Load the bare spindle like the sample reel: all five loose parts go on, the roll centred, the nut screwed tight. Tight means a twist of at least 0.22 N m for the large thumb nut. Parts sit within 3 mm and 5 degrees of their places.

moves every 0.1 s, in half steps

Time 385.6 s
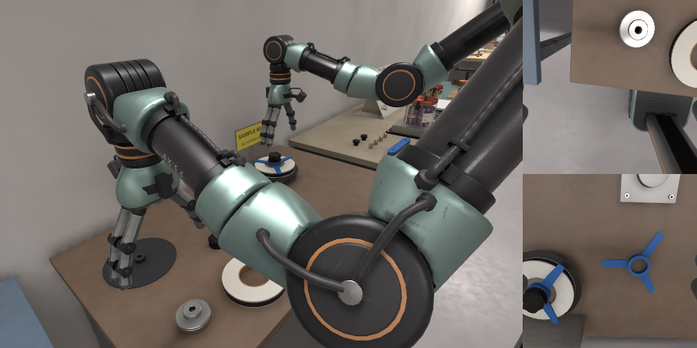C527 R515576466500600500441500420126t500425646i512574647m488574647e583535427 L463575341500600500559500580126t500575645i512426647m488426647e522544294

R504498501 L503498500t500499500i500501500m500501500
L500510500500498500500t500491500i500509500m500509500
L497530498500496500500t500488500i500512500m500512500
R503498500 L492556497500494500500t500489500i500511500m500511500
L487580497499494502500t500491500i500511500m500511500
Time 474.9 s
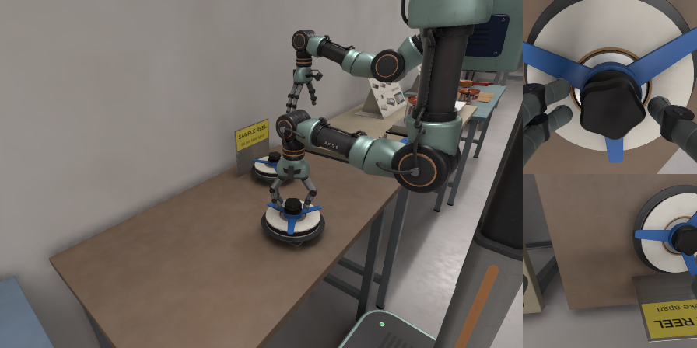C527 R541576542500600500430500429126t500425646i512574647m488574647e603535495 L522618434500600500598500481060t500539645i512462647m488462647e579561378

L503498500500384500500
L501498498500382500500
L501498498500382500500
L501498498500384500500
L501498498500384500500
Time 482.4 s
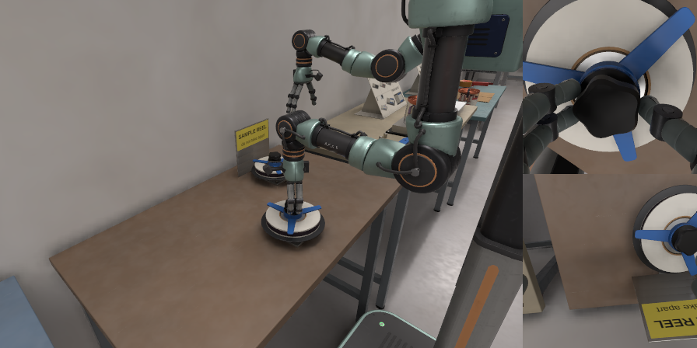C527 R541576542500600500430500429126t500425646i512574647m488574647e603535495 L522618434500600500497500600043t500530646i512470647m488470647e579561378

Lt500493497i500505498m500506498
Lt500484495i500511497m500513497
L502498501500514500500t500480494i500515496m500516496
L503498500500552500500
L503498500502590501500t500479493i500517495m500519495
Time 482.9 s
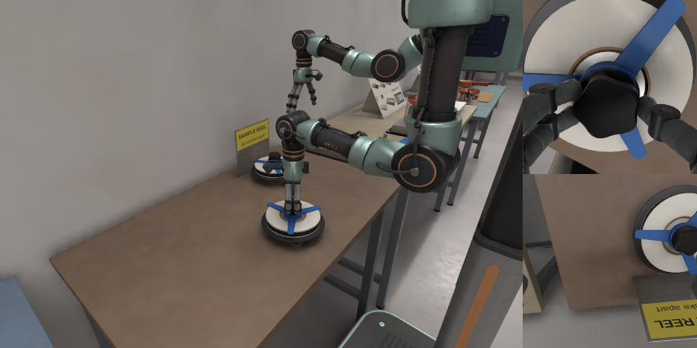C527 R541576542500600500430500429126t500425646i512574647m488574647e603535495 L522619434501600500520500598041t500528645i512471646m488470646e579561378

L501498498502608501500
L501498498502612501500i500517496
L500496500500610500500
L500496500499610502500
L500498500502610501500
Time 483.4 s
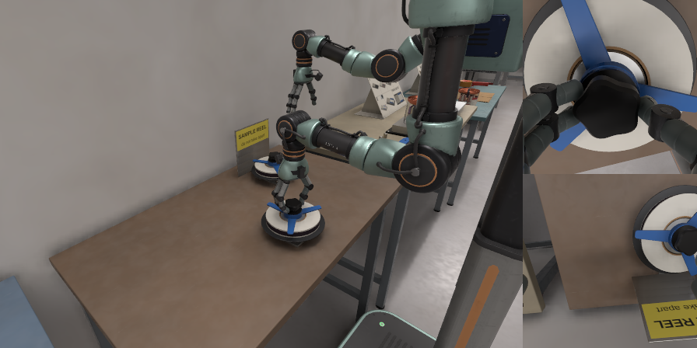C527 R542576542500600500430500429126t500425646i512574647m488574647e603535495 L523619434500600500592500538040t500528645i512471646m488471646e579561378

L500498500502610501500
L500498500502612501500
L499498502500612500500
L499496502500612500500
L499496502502610501500
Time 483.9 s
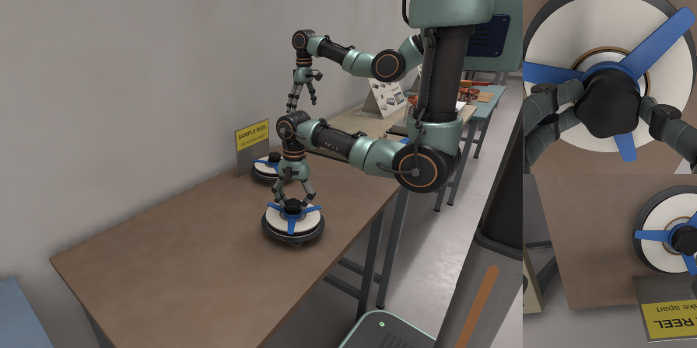C527 R541576542500600500430500429126t500425646i512574647m488574647e603535495 L522619434501600500583499444040t500529645i512472646m488471646e579561378

L500498503502610501500
L500498503502612501500
L500496503502610501500
L500496503502610501500
L500498503500612500500
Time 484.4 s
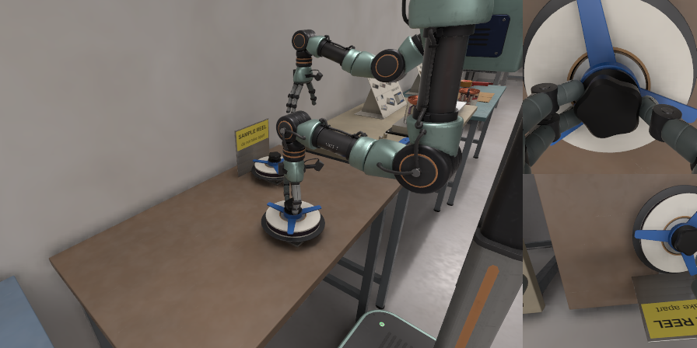C527 R541576542500600500430500429126t500425646i512574647m488574647e603535495 L522619433500600500500500400040t500529645i512472646m488472646e579561378

L500498503500612500500
L502498504502610501500
L502498504502606501500
L502496504502596501500
L502496504500582500500
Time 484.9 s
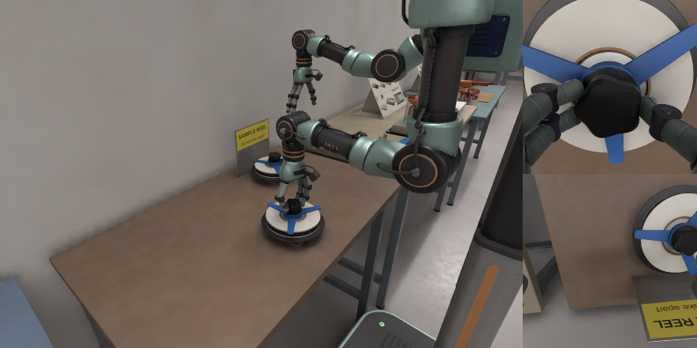C527 R541576542500600500430500429126t500425646i512574647m488574647e603535495 L522619433500600500421500439040t500529645i512472646m488472646e579561378

L502498504500570500500
L502498504502558501500
L503496502502548501500
L503496502500538500500
L503498502500522500500
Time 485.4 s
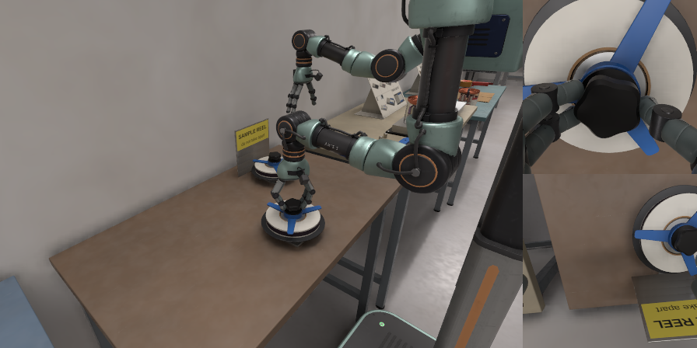C527 R541576542500600500430500429126t500425646i512574647m488574647e603535495 L522619434500600500402500478040t500529645i512472646m488472646e579561378

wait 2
L503496502t500486496i500510498m500511498
Lt500497500i500502500m500503500
Lt500501500i500499500m500499500
L503496502t500502500i500498500m500498500
Lt500503500i500497500m500496500
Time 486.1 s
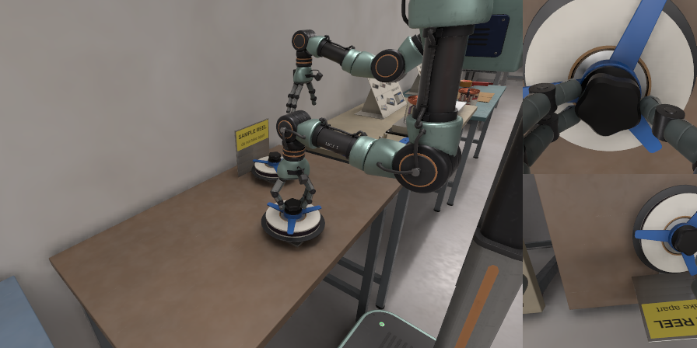C527 R541576542500600500430500429126t500425646i512574647m488574647e603535495 L522618434500600500402500479045t500532645i512470647m488470647e579561378

L503494500t500504500i500494500m500495500
L501476498t500514500i500486500m500487500
L499454494t500515500i500486500m500486500
L485440483t500511500
L470440467t500504500
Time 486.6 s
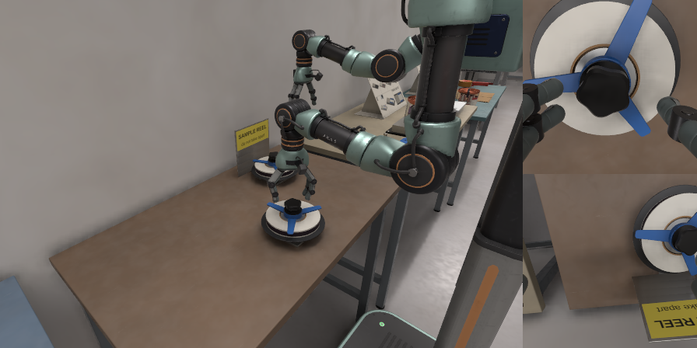C527 R542576543500600500430500429126t500425646i512574647m488574647e603535495 L520609432500600500402500479075t500547646i512455647m488455647e578561377

L451444449
L441450436
L439452435
L446458443
L459466455
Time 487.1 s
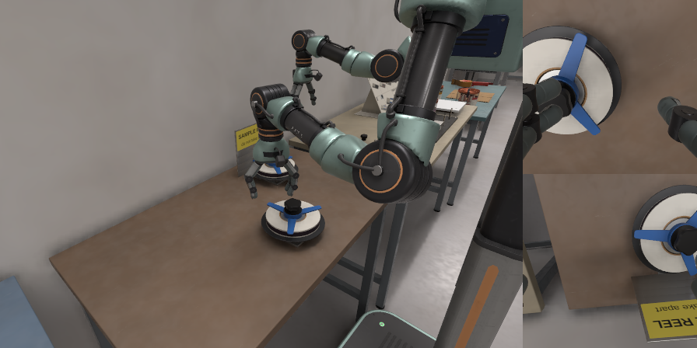C527 R541576542500600500430500429126t500425646i512574647m488574647e603535495 L506598417500600500402500479076t500547646i512454647m488454647e554554355

L472474468
L488486483
hold
L503498500
hold
